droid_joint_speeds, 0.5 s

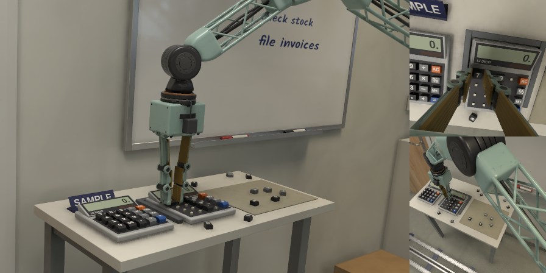R joints 25 62 65 0 53 65, 935 -414 850, 0 0 -100, -100 0 0, 28. Torso joints 151. Base. Camera 1763 560 1248, -68 -71 -19, -73 68 8

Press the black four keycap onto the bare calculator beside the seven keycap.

[0.13, -0.16, 0.26, 0.00, -0.10, -0.50, 0.84, 0.000, 0.000, 0.000, 0.000]
